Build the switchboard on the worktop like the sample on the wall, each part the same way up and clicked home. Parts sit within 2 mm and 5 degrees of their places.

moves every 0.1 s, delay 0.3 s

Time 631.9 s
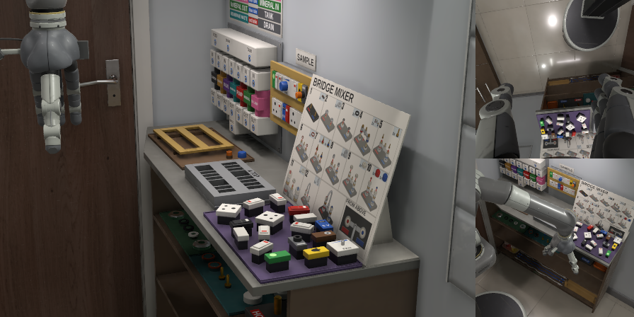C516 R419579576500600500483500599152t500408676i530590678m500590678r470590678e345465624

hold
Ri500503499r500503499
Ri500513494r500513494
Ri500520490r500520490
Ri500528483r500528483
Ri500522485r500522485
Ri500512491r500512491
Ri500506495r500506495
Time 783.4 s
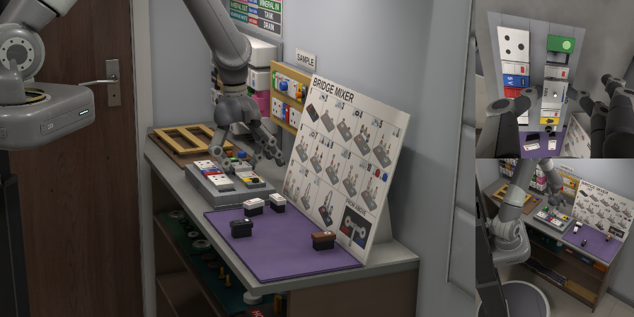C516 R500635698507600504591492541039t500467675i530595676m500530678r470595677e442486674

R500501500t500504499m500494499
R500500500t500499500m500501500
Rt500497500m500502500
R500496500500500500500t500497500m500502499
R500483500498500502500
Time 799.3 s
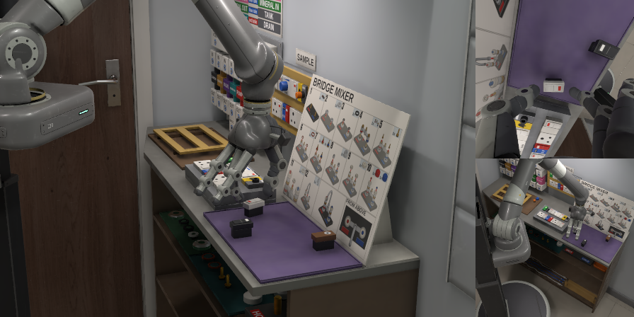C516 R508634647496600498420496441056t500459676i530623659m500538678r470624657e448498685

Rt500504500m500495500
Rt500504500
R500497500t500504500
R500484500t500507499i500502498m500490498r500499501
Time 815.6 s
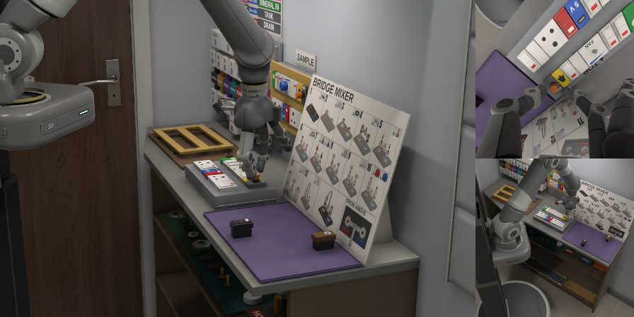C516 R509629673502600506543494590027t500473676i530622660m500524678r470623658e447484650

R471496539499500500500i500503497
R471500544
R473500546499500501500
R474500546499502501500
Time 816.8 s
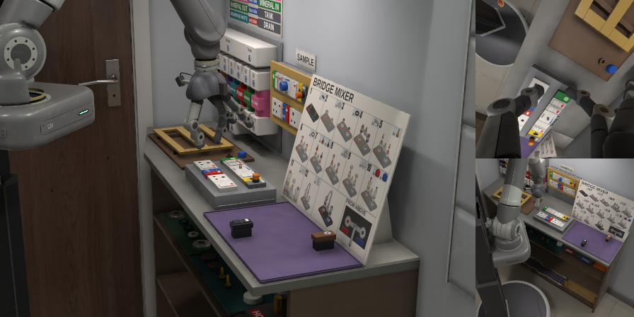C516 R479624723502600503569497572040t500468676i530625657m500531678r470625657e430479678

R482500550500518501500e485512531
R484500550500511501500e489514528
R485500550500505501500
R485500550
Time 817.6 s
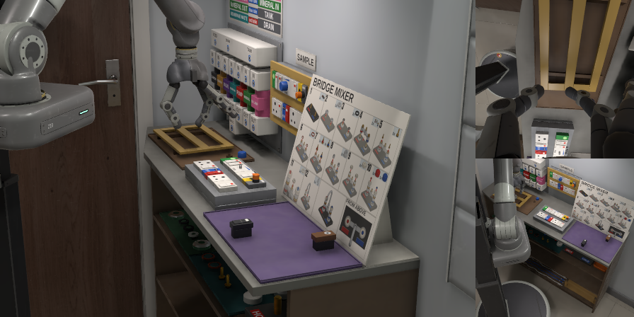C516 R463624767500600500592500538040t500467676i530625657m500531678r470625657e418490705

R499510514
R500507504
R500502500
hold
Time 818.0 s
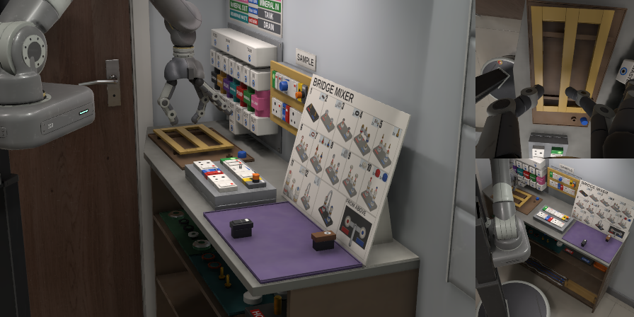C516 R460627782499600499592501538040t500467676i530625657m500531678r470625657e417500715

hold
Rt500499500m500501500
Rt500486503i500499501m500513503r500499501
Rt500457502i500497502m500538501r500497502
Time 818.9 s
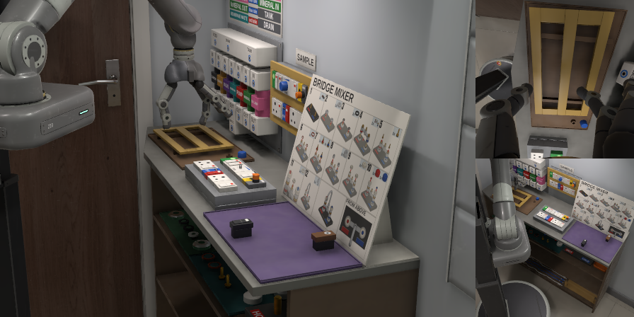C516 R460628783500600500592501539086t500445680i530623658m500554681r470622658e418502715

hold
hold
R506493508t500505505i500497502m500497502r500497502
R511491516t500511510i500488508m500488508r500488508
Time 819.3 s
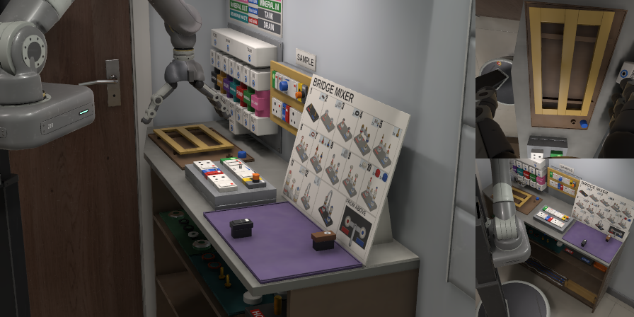C516 R460628783500600500592501539152t500385660i530618660m500615662r470618660e418502715

R511508515t500512510i500487508m500487508r500487508
R507527509i500489507m500489507r500489507
R504527505t500507505i500492505m500493505r500493505
R501517502t500505504i500495504
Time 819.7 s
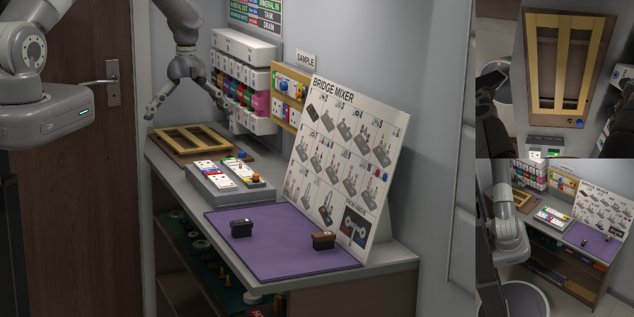C516 R462626787500600500592500539152t500385661i530615663m500615663r470614663e419504716

R499507499t500501501i500501500m500501500r500501500
Rt500509505i500495503m500495503r500495503
Rt500502501i500498502m500497502r500498502
Rr500498501
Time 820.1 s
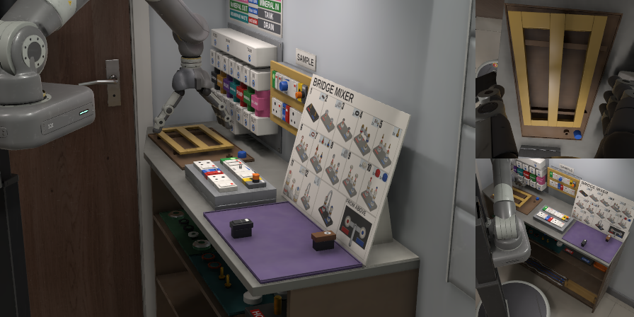C516 R465636790499600499592501539152t500395668i530603670m500603670r470603671e421512720

Rt500498499
Ri500499500
hold
hold
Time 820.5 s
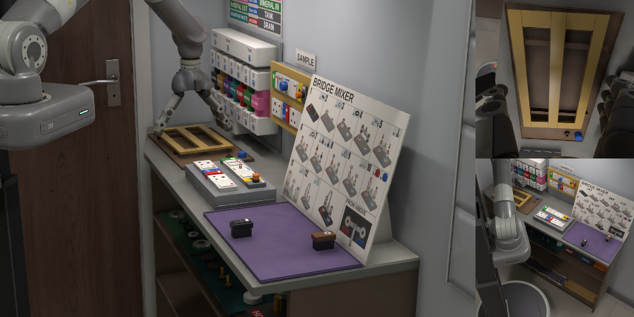C516 R464636789499600500592501539152t500399671i530601672m500600672r470600672e421512720

R500511500t500509505i500489505m500491505r500492505
R500521500t500512506i500488506m500487506r500489507
R500517500t500512505i500489505m500488505r500489506
Rt500506502i500503499m500500501r500498501
Rt500507503i500499500m500498501r500496501
Rt500522508i500490504m500488505r500489504
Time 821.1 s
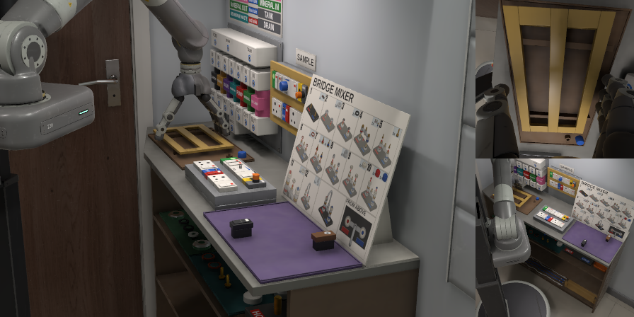C516 R464641789499600500592501539152t500403673i530593676m500594676r470595675e422515721

Rt500537509i500480506m500477506r500479506
R500498500t500538509m500478506r500479506
R500484499t500544509i500477507m500474506r500474506
R501468498
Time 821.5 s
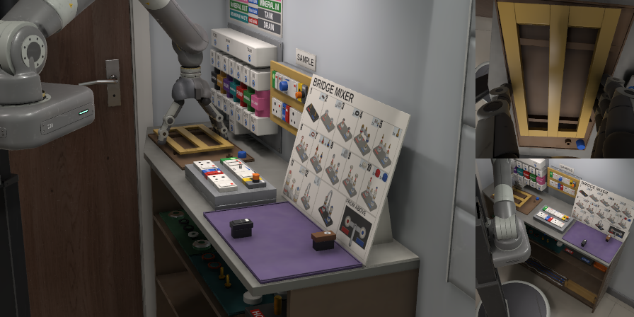C516 R464642790499600500592501539152t500409676i530591677m500591678r470591678e422515722

R503459490i500479506m500476506r500476506
R505462479i500481506r500478506
R510477465
R514492453
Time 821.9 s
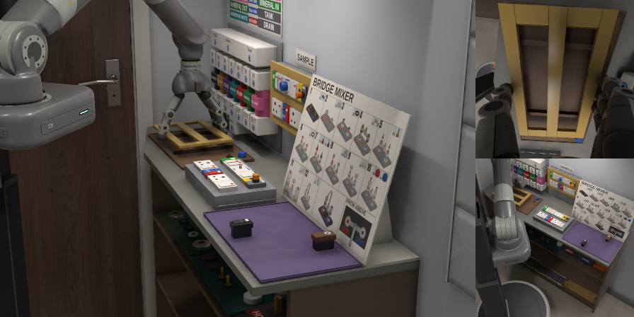C516 R465635789500600500592500539152t500408676i530587679m500587678r470587678e421511720

R515499448500501500500
R516499448
R515499447499501500500
R515500447
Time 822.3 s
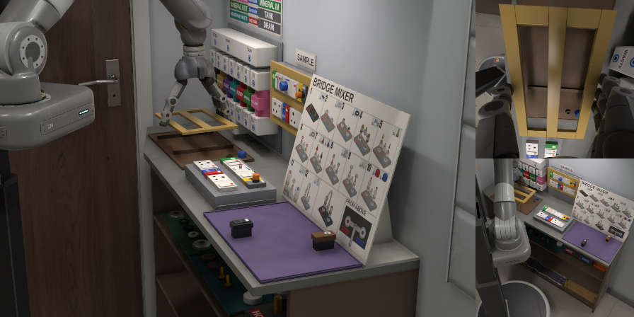C516 R469625775500600500592500539152t500408676i530588679m500587678r470588678e422498710

R515500448499501501500
R515499448
R515499448500501500500e506488478
R515499448
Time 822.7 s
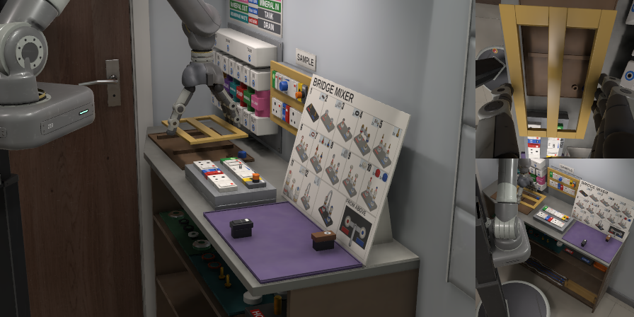C516 R475625755500600500593500537152t500408676i530588679m500587678r470588678e425489699

R515500448499501500500i500481505r500477506
R515500448
R515499448499501500500
R515500448
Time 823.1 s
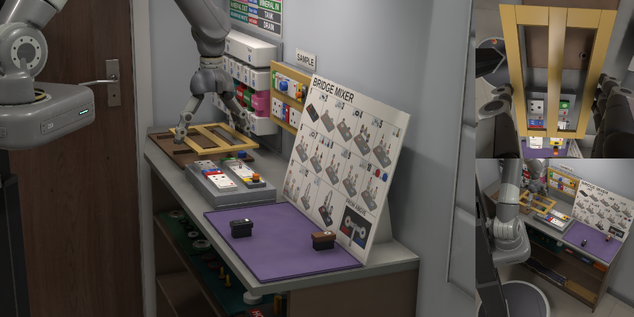C516 R483625729500600501593500536152t500408676i530588679m500587678r470588678e429484688

R515502449500501501500
R514505454
R509511470500501500500
R503516487
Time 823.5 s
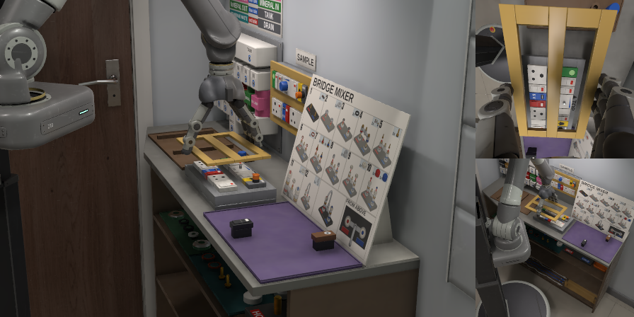C516 R489625709500600500594500535152t500408676i530588679m500587678r470588678e433480678

R500514498
R500510500i500482505r500476506
R500504500
hold
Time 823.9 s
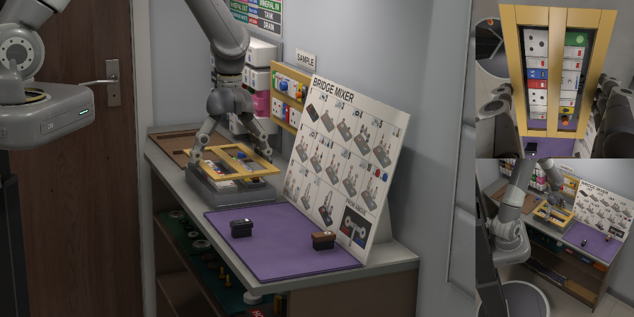C516 R494630692499600501594500534152t500408676i530588679m500587678r470588678e438482672

hold
R500500500
hold
hold
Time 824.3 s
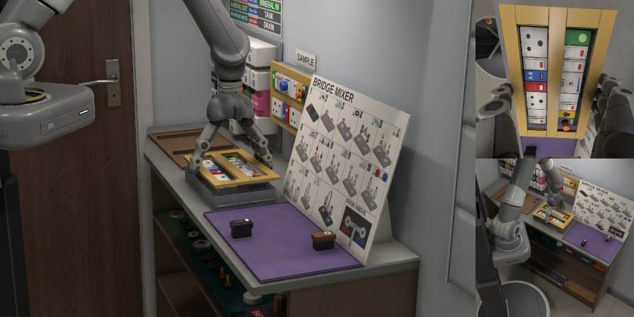C516 R494632692499600500594500534152t500408676i530588679m500587678r470588678e440483672

hold
R499501500501500501500i500483505r500475506
R498503499502501502500
R499503499
R500503499
R499504500
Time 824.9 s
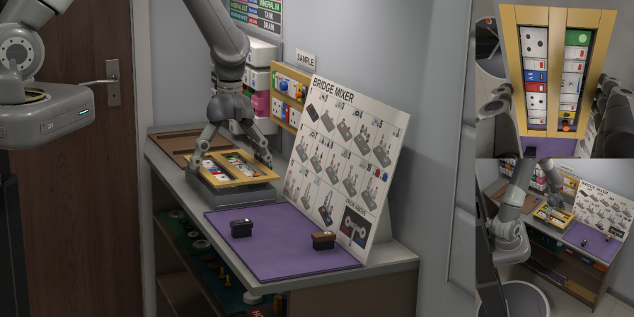C516 R494633693499600501594501534152t500408676i530588679m500587678r470588678e440484672

R499506500
R500507500
R500506500
R500504500
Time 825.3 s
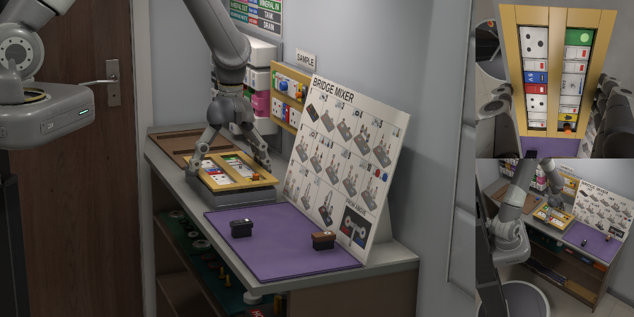C516 R493635692498600502594502533152t500408676i530588679m500587678r470588678e442485671

R500501500
Ri500484504
hold
R500501500
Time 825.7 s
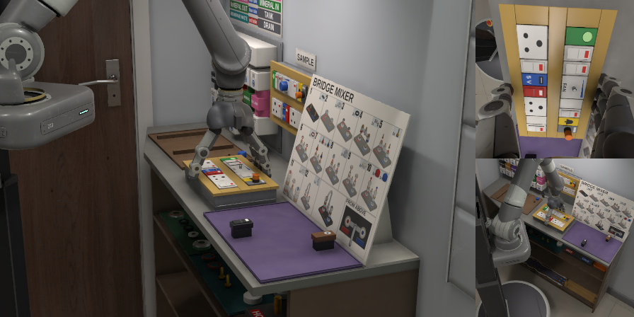C516 R493637692498600502594501533152t500408676i530588679m500587678r470587678e443486672

R500506500
R500511500
R500515500
R500520500i500478506r500477506
R500519500
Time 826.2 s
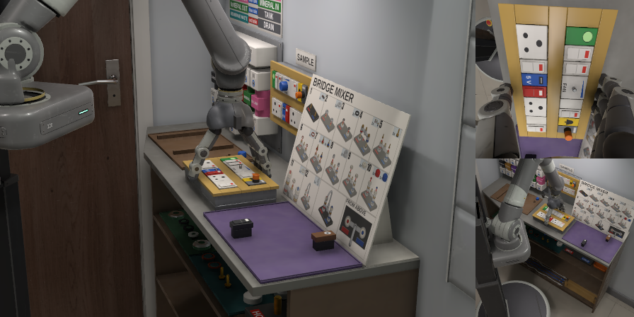C516 R493637692498600502594501533152t500408676i530588678m500587678r470588678e443486672

hold
R499511500
R499505500
R499501500
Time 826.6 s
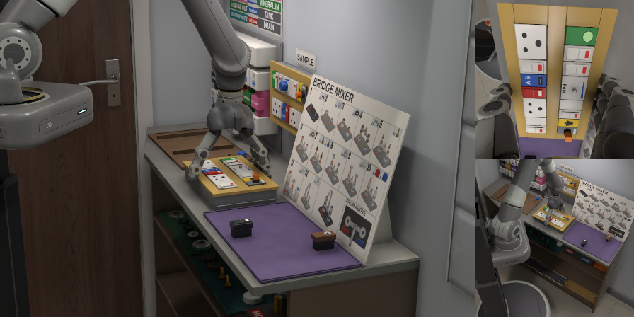C516 R494638692498600502594501533152t500407675i530587679m500587678r470587678e444487672

R499499500
R500499500
hold
hold
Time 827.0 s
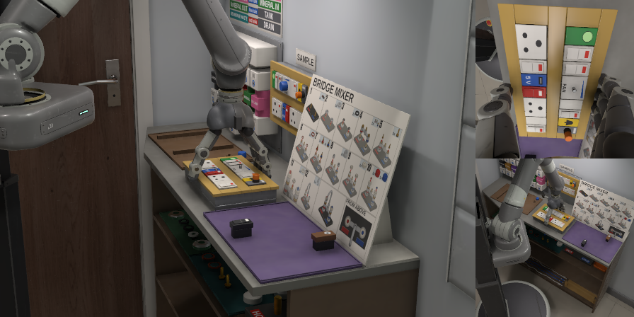C516 R494638692498600502594502533152t500408676i530587679m500587679r470587679e443487672

R499500500t500522507i500489503m500489503r500489503
R499500500500500499500t500501500i500500501m500500501r500500501
Rt500499499i500502500m500501500r500501500
Rt500497499i500502500m500502500r500502500
Rt500497499i500502499m500503499r500503499
R500497499t500493496i500508496m500508496r500508496
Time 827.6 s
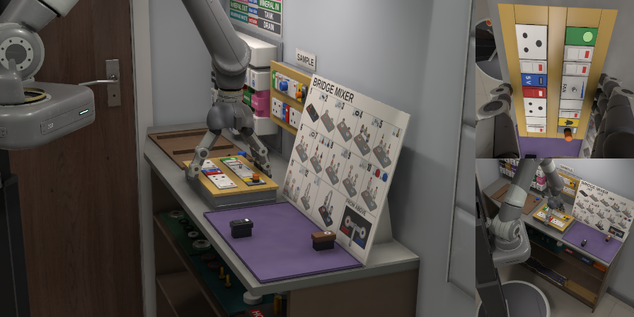C516 R493638692498600502594501533152t500406675i530589678m500589678r470589678e443486672

R500485499t500492495i500511494m500511494r500511494
R499471499
R492461498i500505496
R484458495
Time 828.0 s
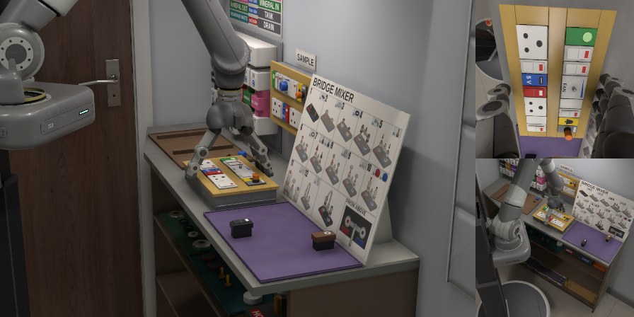C516 R493636692498600502594501533152t500402673i530594676m500594676r470594676e443486672

R475462492i500501499r500500499
R468469489
R470477489
R477484492
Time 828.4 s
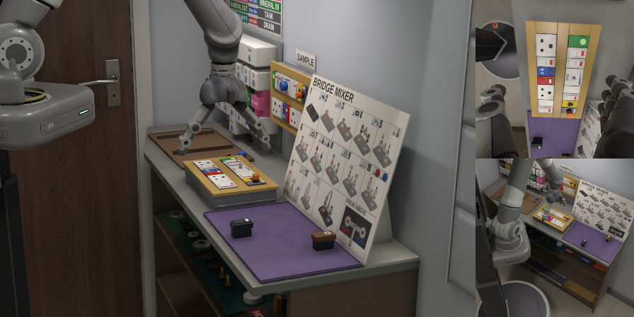C516 R490622691499600502594500533152t500396669i530600672m500601672r470602672e432476668

R488492496
R496498499
hold
hold
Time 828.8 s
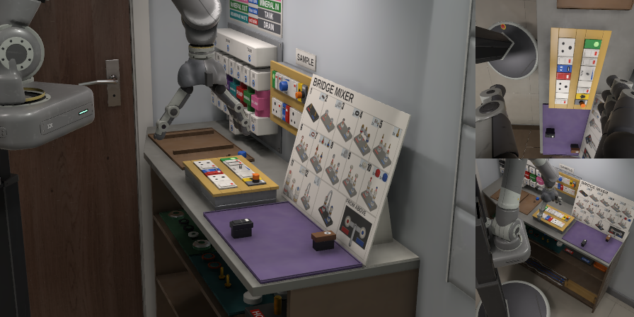C516 R477610687499600502594500533152t500396669i530601671m500602672r470601671e418467661

hold
Rt500502501i500504498m500498500r500504498
Rt500506504i500509495m500495503r500508496
Rt500509506i500517490m500492505r500515492
Rt500510506i500519488m500491506r500519488
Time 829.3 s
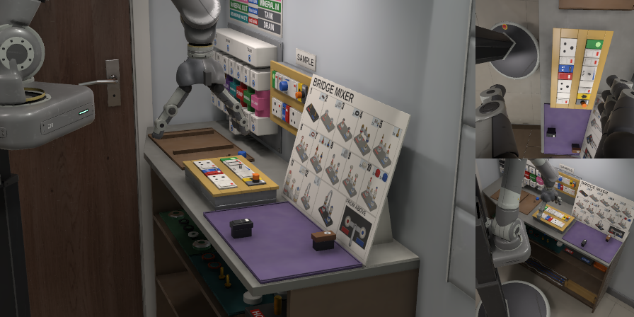C516 R477610687498600502594501533152t500396669i530601671m500602672r470601671e417467661

Rm500493504
Ri500507495r500509493
hold
hold
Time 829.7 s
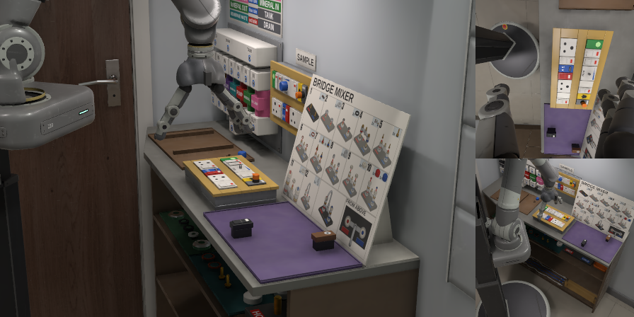C516 R477610687498600502594501533152t500403674i530618662m500595676r470616664e417467661

R504504513499490499500t500504500m500495500
R508508528498479498500t500512500m500488500
R511513542496471497500m500488500
R512516548496465495500t500510499m500489499e514516530
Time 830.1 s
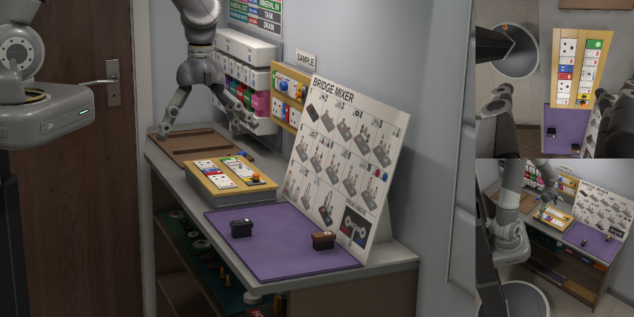C516 R477610687498600502594501533152t500407676i530623658m500591678r470624657e417467661

R512516551497463494500t500508499m500489499
R512516551498463493500t500507500m500489500
R513516551499463493500t500507500m500488500
R513516550499463493500t500507500m500487500
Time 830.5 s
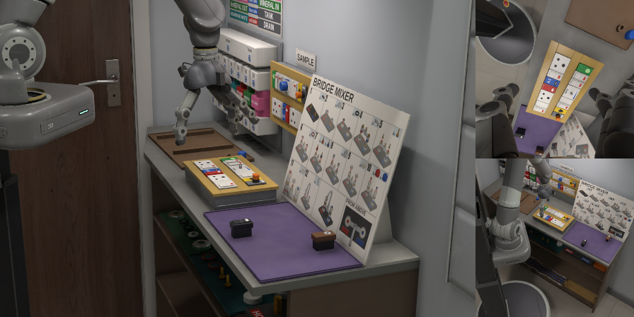C516 R481615703503600497572500569134t500419676i530623659m500577678r470624657e423472671

R513516549500463493500t500507499m500488500
R513516550502462493500t500508499m500488500
R514516550503462493500t500508499m500488500
R516516547504465494500t500509500m500488500
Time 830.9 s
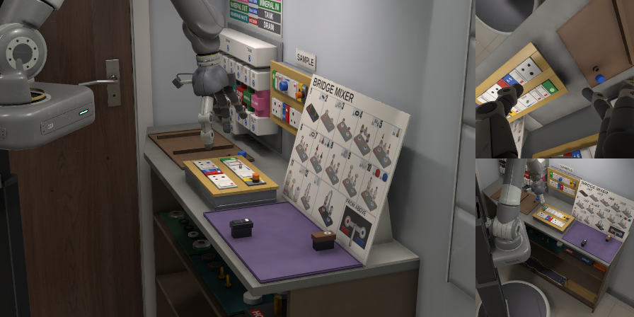C516 R487623726514599499524498597111t500428676i530623659m500562678r470624657e429480682

R523518539503474496500t500510500m500488500
R529520527503485497500t500510500m500488500
R521520514502493498500t500510500m500488500
R508516504t500510500m500488500
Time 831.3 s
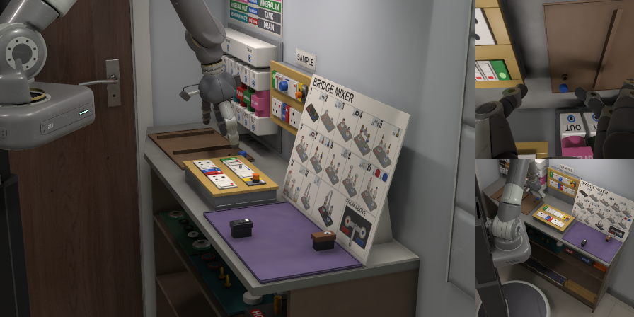C516 R493630748520597511468496595088t500436676i530623659m500548678r470625657e438490687

R501509499t500512500m500495500
R500503498501501500500t500512500m500495500
Rt500512500
Rt500512500
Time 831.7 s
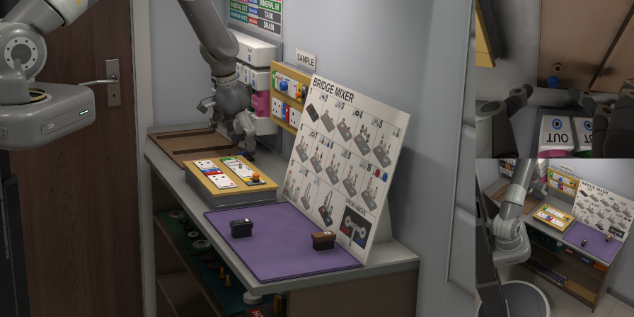C516 R501638756520597516454495589063t500447676i530623659m500534678r470625657e446500690

Rt500512500
Rt500507498i500500499m500486496r500498502
Rt500502500i500502498m500499500r500501500
Rt500506499i500502498m500493498r500499501
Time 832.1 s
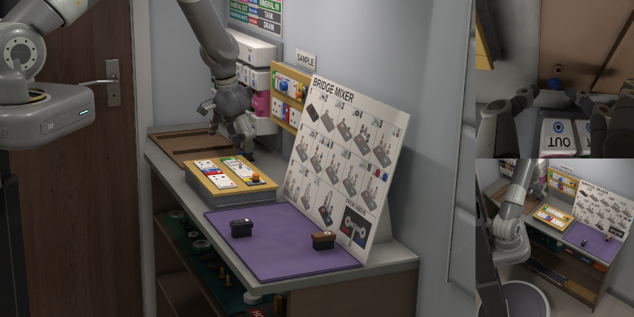C516 R501639756520597516455495589045t500461676i530623659m500529678r470625657e446500690

R500501500t500502501m500500502r500500499
R500509500t500510501
R500516500t500510501m500498502
R500512500t500506500m500496500
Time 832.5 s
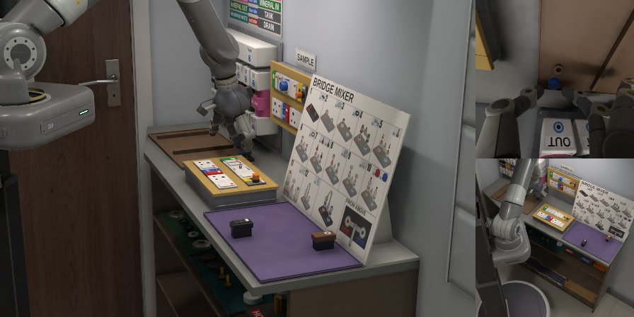C516 R501639756520597516455495589033t500468675i530621660m500524677r470625657e446500690

Rt500505500m500496500
R499505501t500501500m500497499r500505496
Rt500504498i500500499m500493497r500502498
Ri500496503r500497502
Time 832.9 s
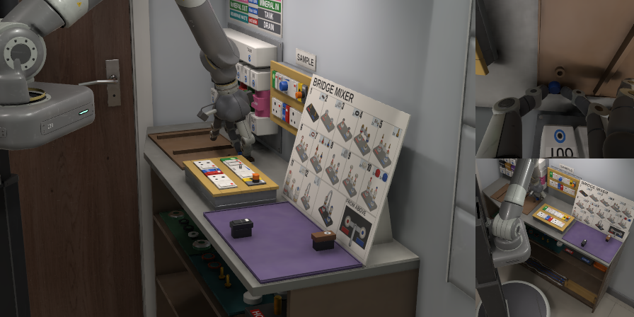C516 R501642756521596516455495589022t500476676i530621660m500521678r470620662e447503691

R499502501t500505499i500494505m500493498r500494505
R499487501i500496503r500495504
R498469500i500498501r500498501
R493456496m500495498
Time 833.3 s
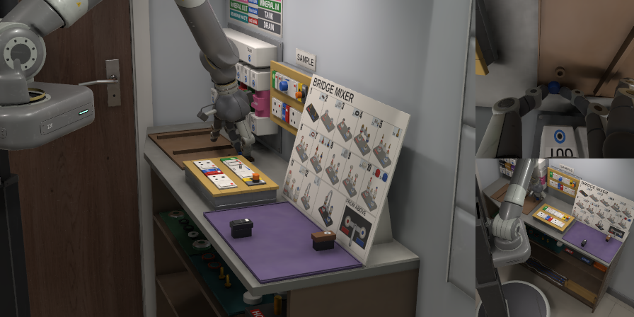C516 R501643756521596516455495589019t500476675i530617663m500519677r470618663e447503692

R484456493t500504499i500498501r500501499
R468472489t500503499i500496502m500496499r500498501
R454490484t500504499m500495499r500497502
R452499478500504500500i500495503m500494498r500496502
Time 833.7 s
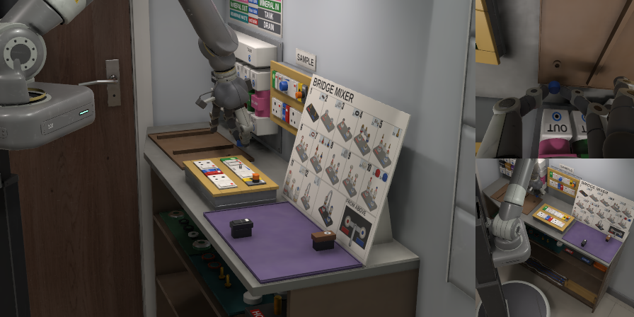C516 R500631755521596516455495589019t500477676i530612667m500519678r470611668e444495687

R460500472500511500500t500505498i500495503m500492497r500495503
R485501463499526501500i500494503r500495503
R511501455499539501500i500495503r500494503
R524501452499545501500r500495503e487499511
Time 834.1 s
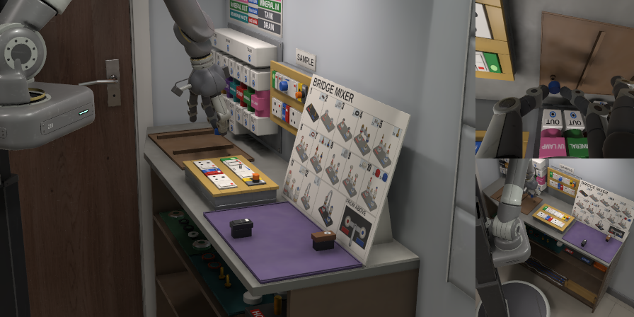C516 R483624748521596517457494590019t500477676i530608669m500520678r470609669e432483683

R526500452499546500500
R525499452499545500500
R526499452499545500500i500499501m500493498r500498501
R526500453499544500500
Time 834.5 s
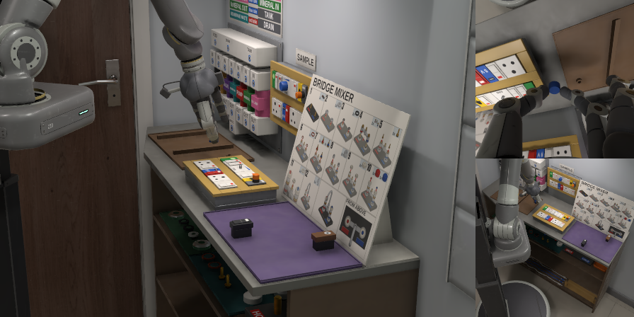C516 R484624730526597504507494600019t500477675i530602673m500520678r470603672e423479686

R524502457499541500500
R517506469499529500500
R510510482500516499500i500501499
R504511492500507499500
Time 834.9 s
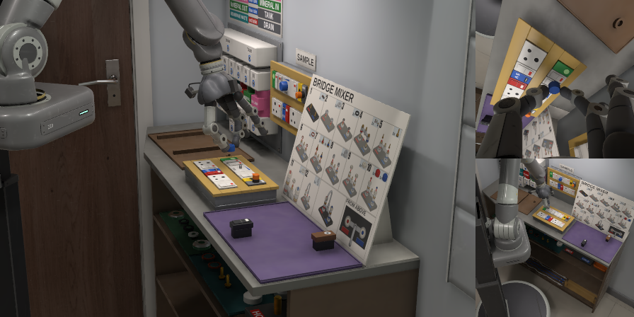C516 R495624708522597486569495572019t500477675i530601674m500520678r470601674e424481689

R500509497500503500500
R500505500t500504499i500499500m500493498
R500502500t500502500i500502498m500495499r500504498
Ri500505497r500506496
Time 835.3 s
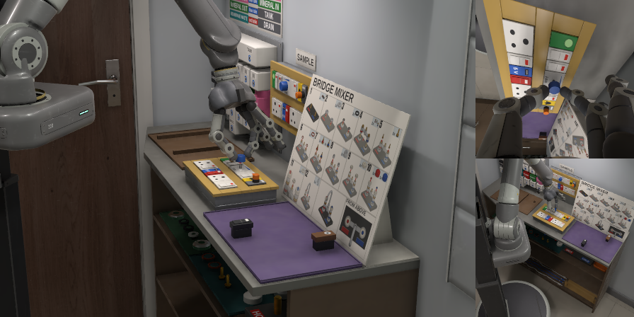C516 R500628699517597480588494548019t500478675i530601674m500520678r470600674e429485690

Ri500507496r500507496
Rt500503499i500506497r500506496
hold
Rt500504499i500503498r500503498
